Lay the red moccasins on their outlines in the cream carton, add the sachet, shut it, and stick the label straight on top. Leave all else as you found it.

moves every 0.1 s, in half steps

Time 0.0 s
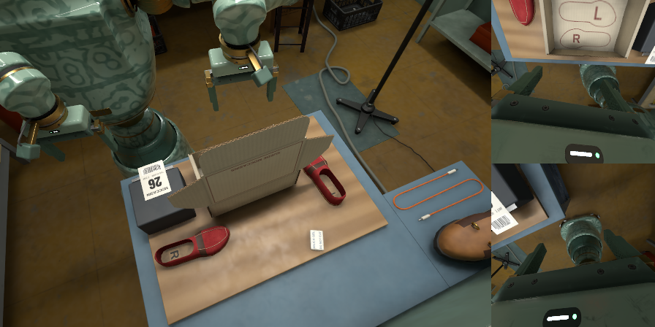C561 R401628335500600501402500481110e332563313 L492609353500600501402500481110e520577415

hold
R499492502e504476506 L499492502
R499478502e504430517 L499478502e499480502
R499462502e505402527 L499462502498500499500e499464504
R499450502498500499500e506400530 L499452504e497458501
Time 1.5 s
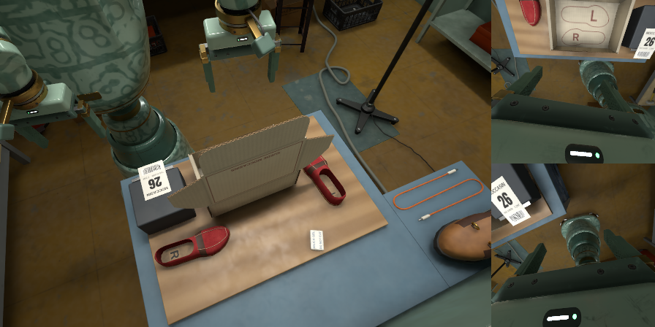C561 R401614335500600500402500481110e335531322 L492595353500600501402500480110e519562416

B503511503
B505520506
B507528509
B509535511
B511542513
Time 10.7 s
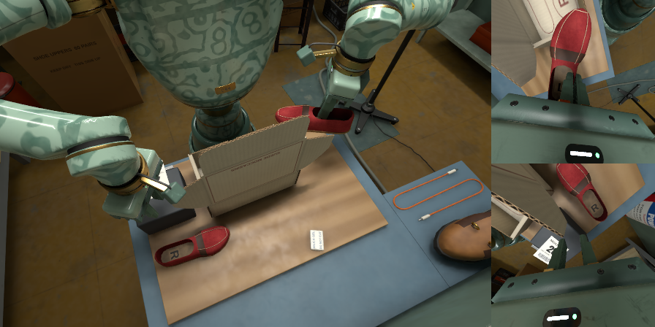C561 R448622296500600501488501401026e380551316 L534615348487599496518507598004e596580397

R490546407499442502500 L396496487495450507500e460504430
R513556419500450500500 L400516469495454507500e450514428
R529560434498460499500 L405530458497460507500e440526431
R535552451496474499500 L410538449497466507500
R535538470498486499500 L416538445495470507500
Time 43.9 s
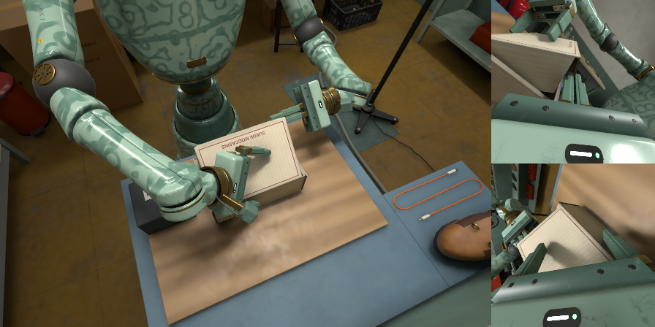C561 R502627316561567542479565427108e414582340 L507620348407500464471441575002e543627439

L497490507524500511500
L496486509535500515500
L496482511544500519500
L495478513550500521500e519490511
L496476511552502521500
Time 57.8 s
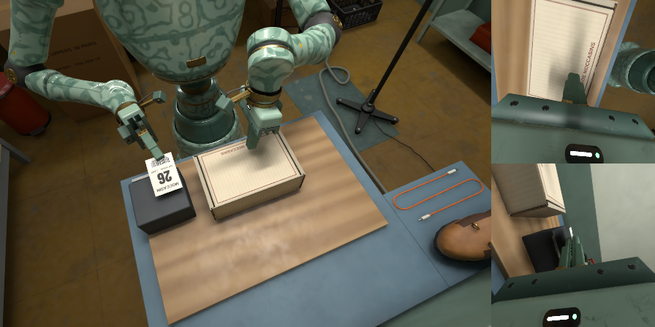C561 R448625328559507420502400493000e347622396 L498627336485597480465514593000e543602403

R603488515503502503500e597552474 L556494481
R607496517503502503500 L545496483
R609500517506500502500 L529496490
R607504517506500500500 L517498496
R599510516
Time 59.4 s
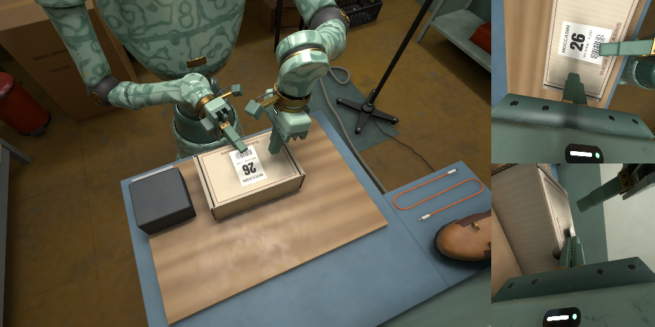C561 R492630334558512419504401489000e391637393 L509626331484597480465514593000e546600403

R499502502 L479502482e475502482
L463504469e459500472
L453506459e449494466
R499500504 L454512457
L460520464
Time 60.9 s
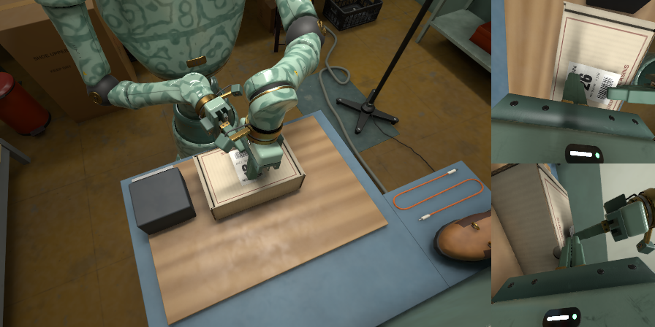C561 R492630334558512419504401489000e391637394 L496633319485597480465514593000e530600394

R499500504500500500510
R499498504500500500509
R498502506
R495500507
R490500515
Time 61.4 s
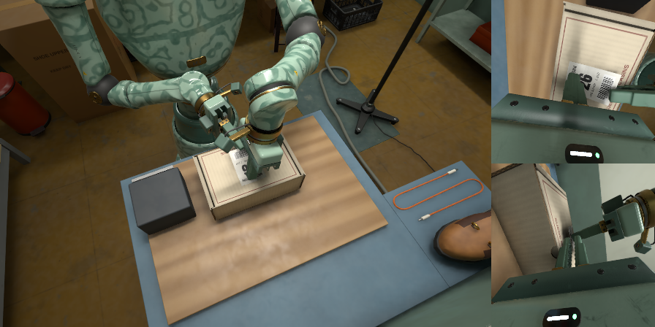C561 R492629335558511419504401489008e390637394 L495633319485597480465514593000e530600394

R482498525
R474494535
R468490541 L498510499
R457486540 L497498501
R448482536 L496486509
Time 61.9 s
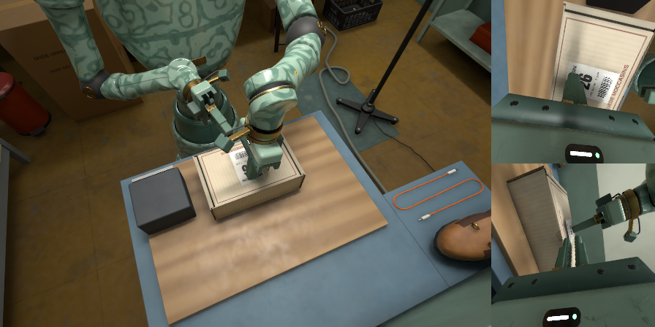C561 R483626345558512419504401489008e383638401 L495632319485597480465514593000e530600394

R442478525 L489486530
R439478516e439488503 L482496547
R444480502 L487512534
R451484494 L496522511
R465490491 L497516501
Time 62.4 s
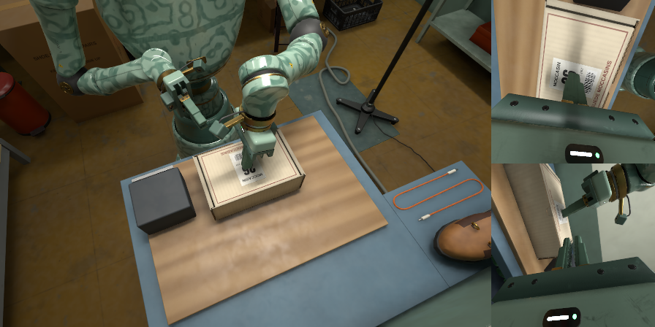C561 R468621348558512419504401489008e368634403 L493633326485597479465515593000e533603398

R477494493
R489496496
L499508502
L499496504
L496486509
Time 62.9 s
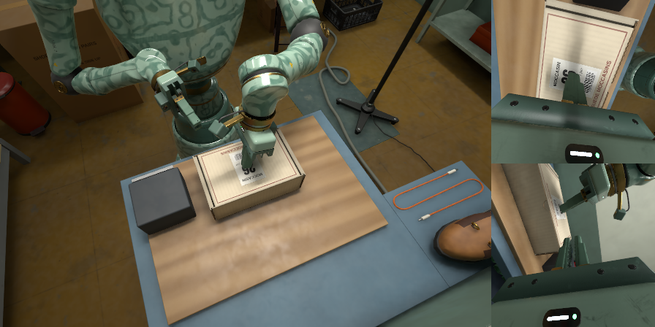C561 R465621347558512419504401489008e364633402 L493632326485597480465514593000e533603398

L489486528
L483496545
L487514534
L494522511
L497516501
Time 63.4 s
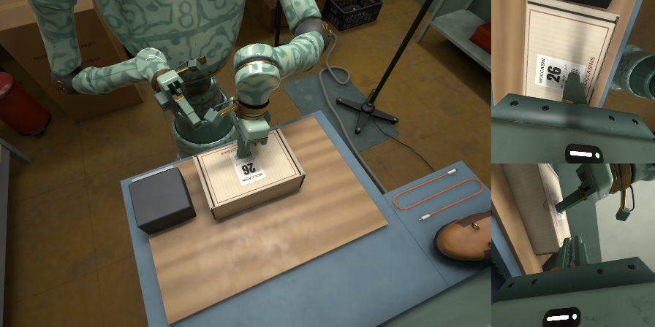C561 R466621347558511419504401489008e364633402 L490633333485597479465514593000e536605401

Le492510504
hold
L500508500
L500496500
L499482502
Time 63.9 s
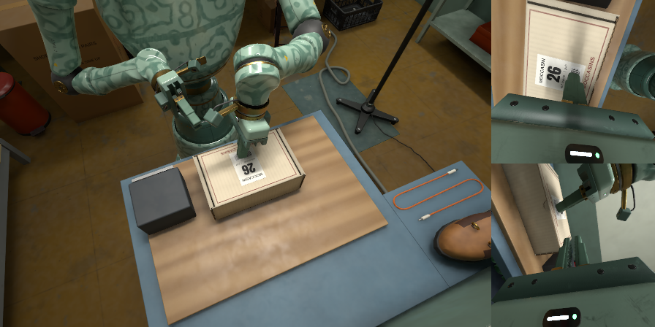C561 R466621347558512419504401489008e364633402 L490632333485597480465514593000e535606401

L499472502
L500474500
L500484500
hold
hold
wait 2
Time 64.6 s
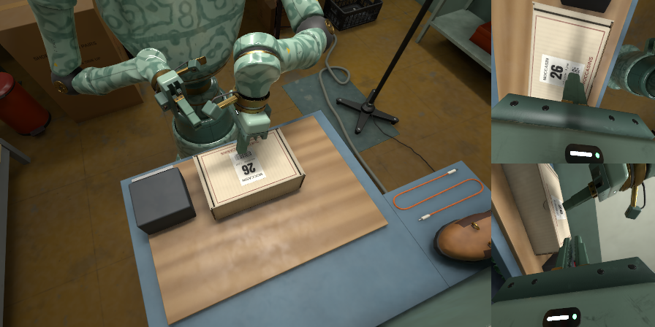C561 R465621347558512419504401489008e364633402 L490628333485597480465514593000e536603399

hold
R499500502
hold
R499500502
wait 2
R498498499500500500540 L510492508500500500540
R496496499500500500540 L524482515500500500540
R496492500500500500540 L544466525500500500540
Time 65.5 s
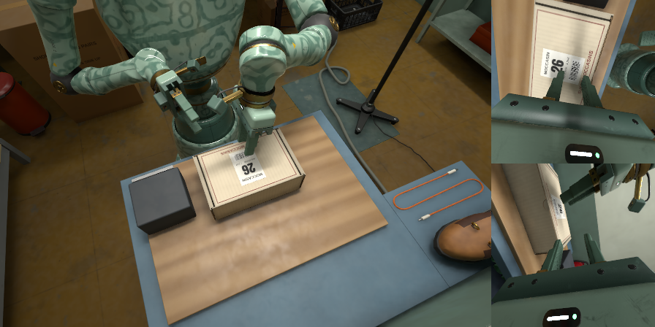C561 R465620347558512419504401489050e364633402 L494625335485597480465514593043e539602400

R494490500500500500519 L558456534500500500526
R493492497 L563452538e559472526
R493492497 L557456536e552474526
R494494498 L541468526
R496496499 L526480516
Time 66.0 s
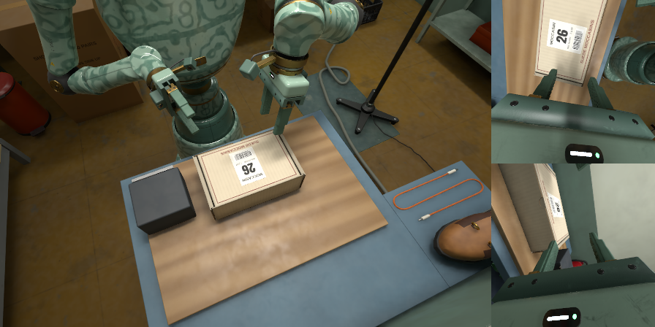C561 R463619346558512419504401489060e363632402 L508615344485597479465514593060e553595406

L512490507
hold
hold
hold
hold
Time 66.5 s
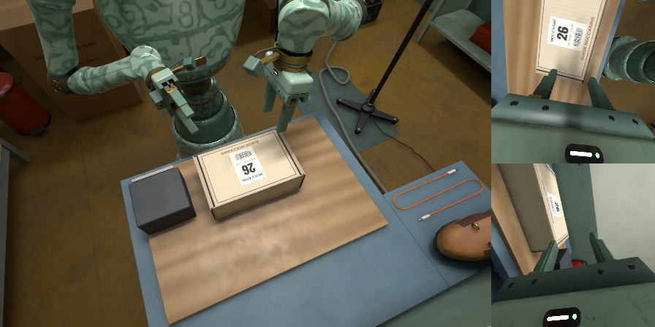C561 R463618346558512419504401489060e363632402 L509614344485597480465514593060e555594407

hold
hold
hold
hold
hold
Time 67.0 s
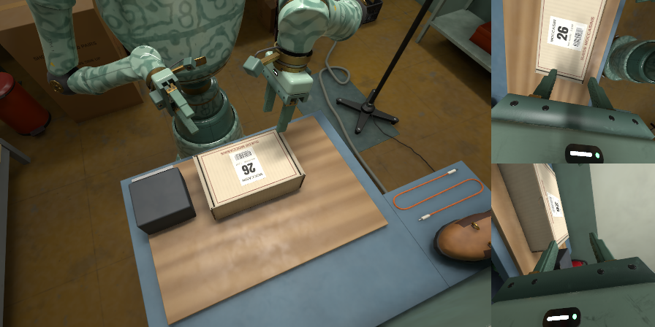C561 R463618346558512419504401489060e363632402 L509614344485597480465514593060e555594407

done
